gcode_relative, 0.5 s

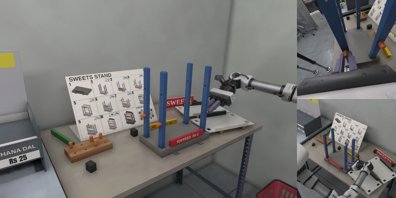R 658 -98 128, 0 86 -50, 100 0 -1, 13. Base. Camera 109 634 457, 77 -56 -31, -58 -81 1

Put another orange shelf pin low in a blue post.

G91 G1 X-0.6 Y4.5 Z-0.2 A0.0 B0.0 C0.0 S0.4
